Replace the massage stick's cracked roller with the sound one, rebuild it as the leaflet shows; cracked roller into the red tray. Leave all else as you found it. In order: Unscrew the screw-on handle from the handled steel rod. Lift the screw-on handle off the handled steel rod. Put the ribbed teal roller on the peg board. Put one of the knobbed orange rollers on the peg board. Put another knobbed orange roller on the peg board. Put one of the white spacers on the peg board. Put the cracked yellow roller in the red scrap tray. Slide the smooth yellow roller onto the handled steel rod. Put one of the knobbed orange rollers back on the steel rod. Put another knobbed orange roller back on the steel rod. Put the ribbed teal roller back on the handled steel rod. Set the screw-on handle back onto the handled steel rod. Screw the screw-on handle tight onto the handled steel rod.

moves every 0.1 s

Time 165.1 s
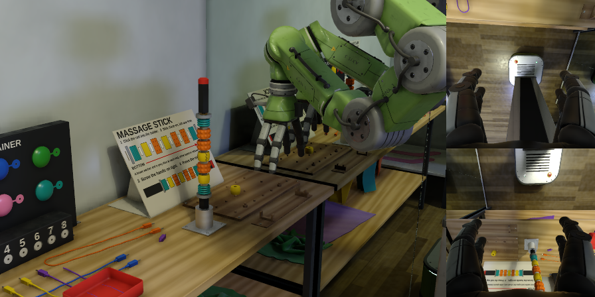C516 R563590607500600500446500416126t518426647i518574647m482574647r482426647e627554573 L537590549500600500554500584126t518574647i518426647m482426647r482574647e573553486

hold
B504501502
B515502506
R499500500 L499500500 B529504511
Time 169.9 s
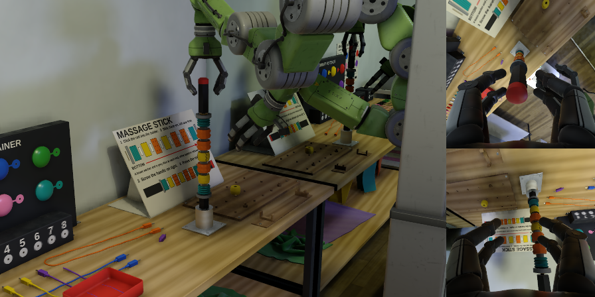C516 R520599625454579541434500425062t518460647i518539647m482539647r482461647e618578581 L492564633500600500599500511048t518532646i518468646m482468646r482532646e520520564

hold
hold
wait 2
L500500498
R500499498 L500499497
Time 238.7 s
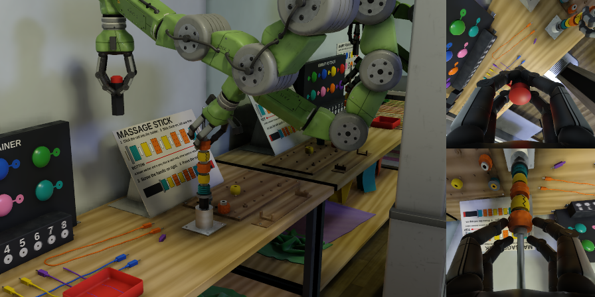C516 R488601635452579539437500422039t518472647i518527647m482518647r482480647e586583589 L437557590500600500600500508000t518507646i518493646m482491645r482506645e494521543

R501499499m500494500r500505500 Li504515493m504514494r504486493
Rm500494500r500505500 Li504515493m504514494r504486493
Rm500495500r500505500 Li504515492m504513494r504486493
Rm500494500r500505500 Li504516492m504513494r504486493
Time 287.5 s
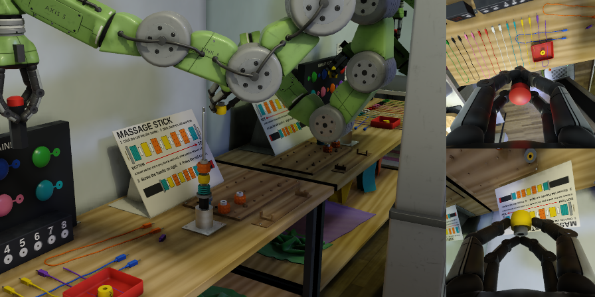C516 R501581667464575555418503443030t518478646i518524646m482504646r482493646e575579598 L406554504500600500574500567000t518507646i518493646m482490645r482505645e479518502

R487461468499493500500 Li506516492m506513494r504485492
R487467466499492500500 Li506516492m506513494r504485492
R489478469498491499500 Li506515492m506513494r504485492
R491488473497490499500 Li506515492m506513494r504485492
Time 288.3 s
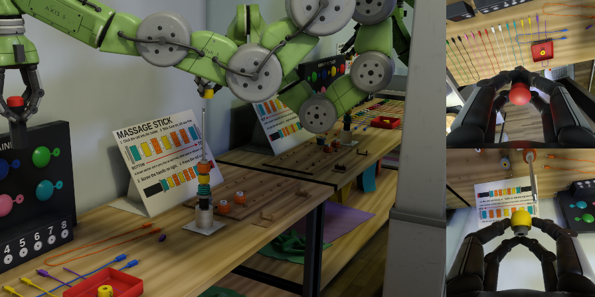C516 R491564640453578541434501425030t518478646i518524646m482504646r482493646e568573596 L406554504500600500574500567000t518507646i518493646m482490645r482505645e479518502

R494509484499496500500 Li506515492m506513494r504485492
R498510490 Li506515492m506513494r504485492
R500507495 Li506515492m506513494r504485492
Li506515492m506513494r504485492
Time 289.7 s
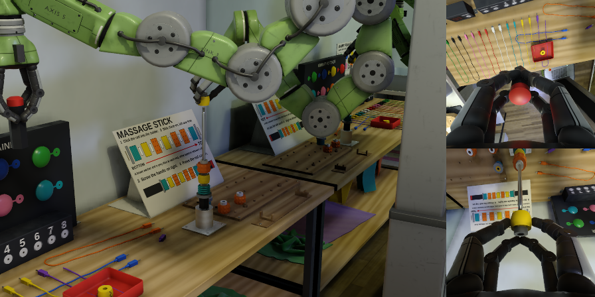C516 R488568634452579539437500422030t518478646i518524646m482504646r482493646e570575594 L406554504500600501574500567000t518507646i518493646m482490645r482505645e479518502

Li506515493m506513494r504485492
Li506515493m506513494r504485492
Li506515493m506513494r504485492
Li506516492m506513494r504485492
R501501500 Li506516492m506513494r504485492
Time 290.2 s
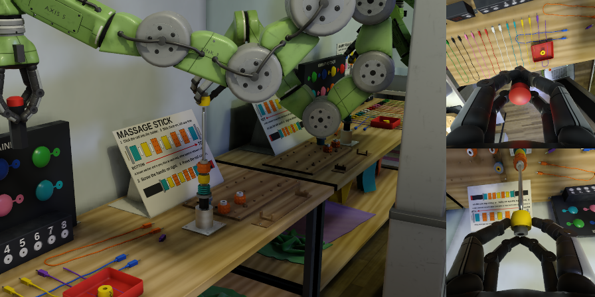C516 R489568635452579539437500422030t518478646i518524646m482504646r482493646e570575594 L406554504500600501574500567000t518507646i518493646m482490645r482505645e478518502

R501504501 Li506516492m506513494r504485492
R501507501 Li506516492m506513494r504485492
R501509500 Li506516492m506513494r504485492
R502511500 Li506516492m506513494r504485492
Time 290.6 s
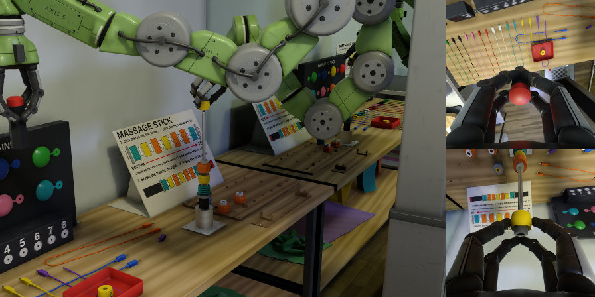C516 R488572635452579539437500422030t518478646i518524646m482504646r482493646e571576594 L406554504500600501574500567000t518507646i518493646m482490645r482505645e478518502

R502511500 Li506516492m506513494r504485492
R502511501 Li506516492m506513494r504485492
R501511500 Li506516492m506513494r504485492
R502512500 Li506516492m506513494r504485492
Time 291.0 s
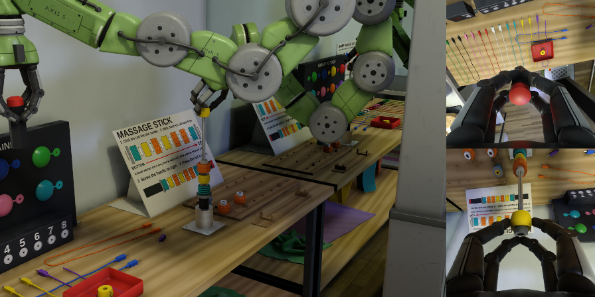C516 R488576635452579539437500422030t518478646i518524646m482504646r482493646e574578593 L406554504500600501574500567000t518507646i518493646m482490645r482505645e479518502

R502511500 Li506516492m506513494r504485492
R502514501 Li506516492m506513494r504485492
R502518500 Li506516492m506513494r504485492
R502526500 Li506516492m506513494r504485492
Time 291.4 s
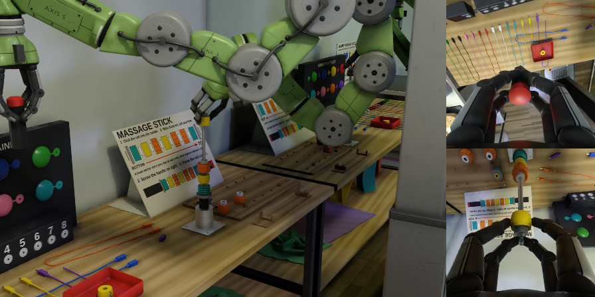C516 R488583635452579539437500422030t518478646i518524646m482504646r482493646e577580592 L406554504500600501574500567000t518507646i518493646m482490645r482505645e478518502

R502534500 Li506516492m506513494r504485492
R502538501 Li506516492m506513494r504485492
R502539501 Li506515492m506513494r504485492
R502536500 Li506515492m506513494r504485492
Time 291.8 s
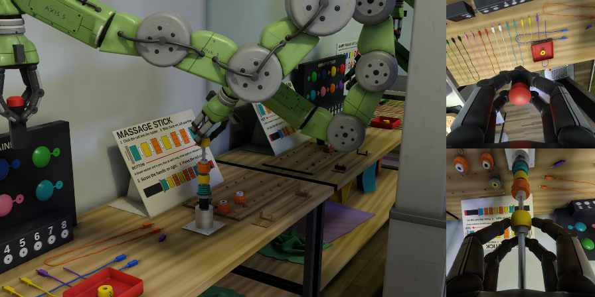C516 R488601635453579539437501422030t518478646i518524646m482504646r482493646e585583590 L406554504500600501574500567000t518507646i518493646m482490645r482505645e478518502

R502530500 Li506516492m506513494r504485492
R502521500 Li506515493m506514494r504485492
R502513500 Li506515493m506514494r504485492
R502507500 Li506515493m506513494r504485492
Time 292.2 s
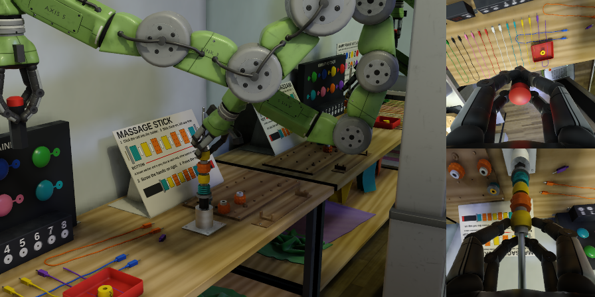C516 R489609635452579539437500422030t518478646i518524646m482504646r482493646e589585588 L406554504500600501574500567000t518507646i518493646m482490645r482505645e478518502

Li506516492m506513494r504485492
Li506516492m506514494r504485492
Li506516492m506514494r504485492
Ri500487497m500489495r500511495 Li506515492m506514494r504485492
Rt500504499i500494499m500495498r500505498 Li506515492m506513494r504485492
Rt500499500i500500499m500501500r500499500 Li506515492m506514494r504485492
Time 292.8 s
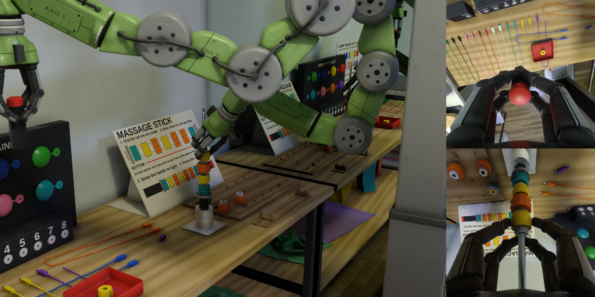C516 R489610635452579539437500422031t518478646i518525647m482504646r482493646e589585588 L406554504500600501574500567000t518507646i518493646m482490645r482505645e478518502

R501500500i500501500 Li506515493m506514494r504485492
Rt500498500i500501500m500502500r500499500 Li506515493m506514494r504485492
Rt500498500i500502500m500502500r500498500 Li506515493m506514494r504485492
Rt500496500i500504500m500504500r500496500 Li506515492m506514494r504485492
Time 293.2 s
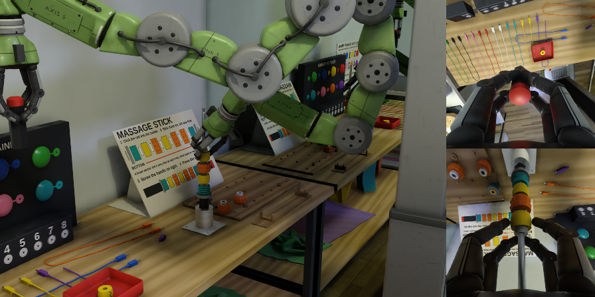C516 R489610635452579539437500422036t518475647i518527647m482507646r482490646e589585588 L406554504500600501574500567000t518507646i518493646m482490645r482505645e478518502

Rt500491500i500509500m500515500r500485500 Li506516492m506514494r504485492
Rt500486500i500513500m500526500r500476500 Li506516492m506514494r504485492
Rt500484500i500517500m500529500r500474500 Li506515492m506514494r504485492
Rt500490500i500511500m500521500 Li506515493m506514494r504485492
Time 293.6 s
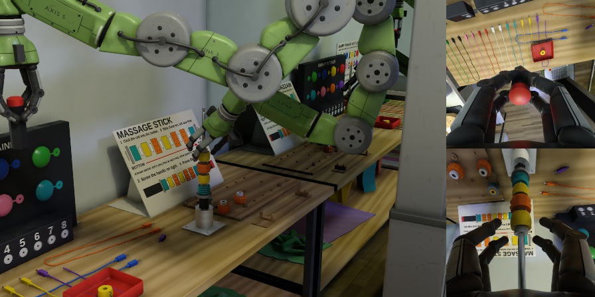C516 R488610635452579539437500422063t518461647i518540647m482529647r482469647e589585588 L406554504500600501574500567000t518507646i518493646m482490645r482505645e478518502

Rt500496500i500505500 Li506515493m506514494r504485492
Rt500501500i500499500r500496500 Li506515493m506514494r504485492
Rt500503500i500497500 Li506515492m506514494r504485492
Ri500496500 Li506516492m506514494r504485492
R506499497 Li506516492m506514494r504485492
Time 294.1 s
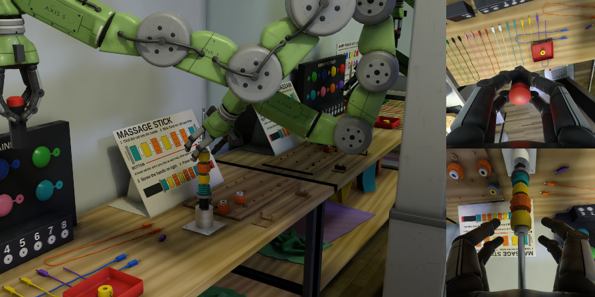C516 R489610635452579539437500422067t518459647i518542647m482540646r482460647e589585588 L406554504500600501574500567000t518507646i518493646m482490646r482505645e478518502

R513498492 Li506515493m506514494r504485492
R522497484 Li506515493m506514494r504485492
R530498477 Li506515492m506514494r504485492
R533499477 Li506516492m506514494r504485492
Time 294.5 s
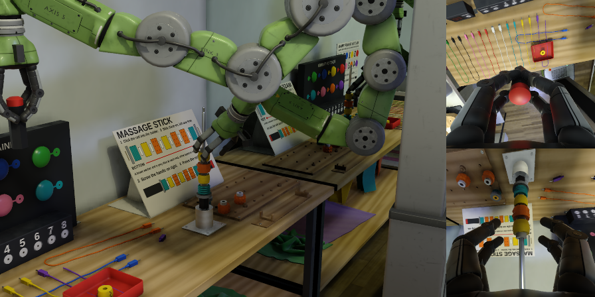C516 R495609629452579539437500422065t518460647i518541647m482540646r482460647e598585586 L406554504500600500574500567000t518507646i518493646m482490646r482505645e478518502

R532501482 Li506516492m506514494r504485492
R526506493499502500500 Li506515493m506514494r504485492
R520510503499504500500 Li506515493m506514494r504485492
R515515516500507500500 Li506515493m506514494r504485492
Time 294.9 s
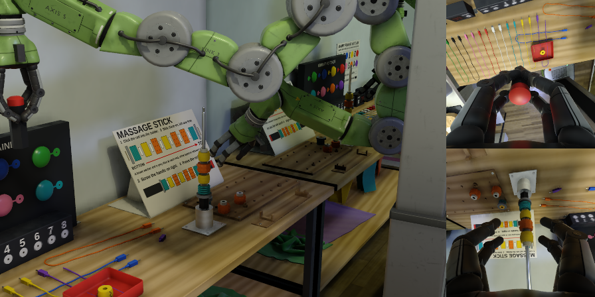C516 R508611624453579540435500424065t518460647i518541647m482540646r482460647e610583583 L406554504500600501574500567000t518507646i518493646m482490646r482505645e478518502

R513521528500509500500 Li506515492m506514494r504485492
R512525536500510500500 Li506516492m506514494r504485492
R512527539501510500500 Li506516492m506514494r504485492
R512528540501511500500 Li506515493m506514494r504485492
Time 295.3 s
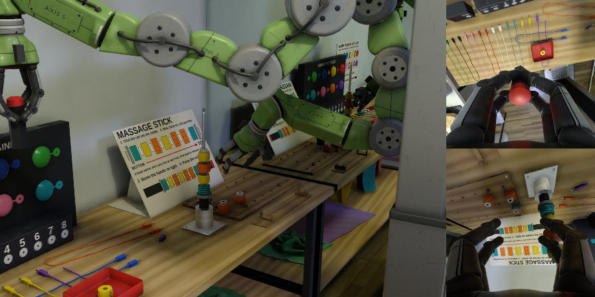C516 R513622638459579546425500434065t518460647i518541647m482540646r482460647e609584580 L406554504500600501574500567000t518507646i518493646m482490646r482505645e478518502

R512527540500511500500 Li506515493m506514494r504485492
R512527540500511500500 Li506515493m506514494r504485492
R512528541501511500500 Li506515492m506514494r504485492
R511528541501511500500 Li506516492m506514494r504485492
